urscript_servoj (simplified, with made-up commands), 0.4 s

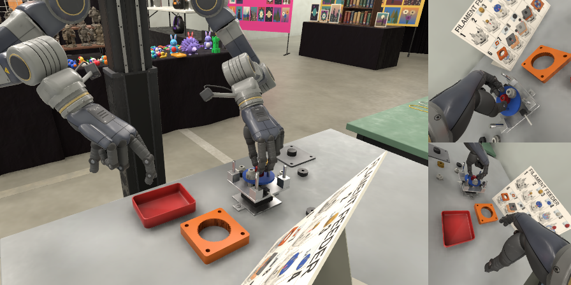R joints 77 57 -87 110 69 -68 -16, 438 -220 168, 0 0 -100, 73 68 0, 96, tips 15 -12 123, 24 106 124, 6 107 125, -10 40 66, -21 39 60. L joints 46 34 -86 106 7 -75 39, 482 91 106, 7 4 -100, -98 17 -6, 20, tips 15 -30 124, 24 -65 125, 6 -65 125, -10 -41 66, -22 -39 60. Torso joints 641. Base. Camera 955 -346 472, -75 49 -44, 55 84 0
right: servoj([1.3466, 0.9868, -1.5108, 1.9167, 1.1996, -1.1822, -0.2801])
right: rq_move(0)
right: set_thumb([0.015, -0.012, 0.123])
right: set_index([0.024, 0.106, 0.124])
right: set_middle([0.006, 0.107, 0.125])
right: set_ring([-0.010, 0.040, 0.066])
right: set_little([-0.021, 0.039, 0.060])
left: servoj([0.8005, 0.5853, -1.4980, 1.8452, 0.1233, -1.3092, 0.6747])
left: rq_move(202)
left: set_thumb([0.015, -0.030, 0.124])
left: set_index([0.024, -0.065, 0.125])
left: set_middle([0.006, -0.065, 0.125])
left: set_ring([-0.010, -0.041, 0.066])
left: set_little([-0.022, -0.039, 0.060])
set_torso([0.641])
set_base([0.000, 0.000, 0.0000])

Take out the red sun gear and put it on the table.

right: servoj([1.3454, 0.9869, -1.5106, 1.9159, 1.1994, -1.1821, -0.2798])
right: set_index([0.023, 0.106, 0.124])
right: set_middle([0.006, 0.107, 0.124])
left: servoj([0.8089, 0.5774, -1.5070, 1.8371, 0.1165, -1.2973, 0.6727])
left: rq_move(225)
left: set_thumb([0.015, -0.032, 0.124])
left: set_index([0.024, -0.058, 0.125])
left: set_middle([0.007, -0.058, 0.125])
left: set_little([-0.021, -0.040, 0.059])
